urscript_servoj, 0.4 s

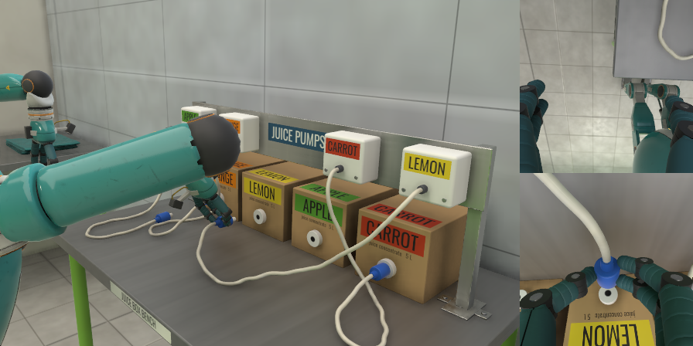R joints 127 61 -91 112 72 -73 -6, 583 -108 71, 51 0 -86, 1 100 0, 19, tips 0 -18 144, 12 20 147, -12 18 146. L joints 102 111 -48 136 -59 96 -33, 322 309 140, 0 1 -100, 0 -100 -1, 126, tips 0 75 145, 12 -74 147, -12 -74 147. Torso joints 379. Base. Camera -28 -938 469, 64 72 -27, 75 -66 1
servoj([2.2182, 1.0713, -1.5901, 1.9530, 1.2644, -1.2684, -0.0996]) # right
rq_move(216) # right
set_thumb([0.000, -0.018, 0.144]) # right
set_index([0.012, 0.020, 0.147]) # right
set_middle([-0.012, 0.018, 0.146]) # right
servoj([1.7825, 1.9315, -0.8341, 2.3810, -1.0344, 1.6814, -0.5843]) # left
rq_move(0) # left
set_thumb([0.000, 0.075, 0.145]) # left
set_index([0.012, -0.074, 0.147]) # left
set_middle([-0.012, -0.074, 0.147]) # left
set_torso([0.379])
set_base([0.000, 0.000, 0.0000])

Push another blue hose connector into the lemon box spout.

servoj([2.1784, 1.0418, -1.5971, 1.8707, 1.2355, -1.2260, -0.1425]) # right
rq_move(247) # right
set_thumb([0.000, 0.012, 0.127]) # right
set_index([0.012, -0.007, 0.135]) # right
set_middle([-0.012, -0.006, 0.135]) # right
servoj([1.7823, 1.9333, -0.8343, 2.3813, -1.0333, 1.6799, -0.5855]) # left
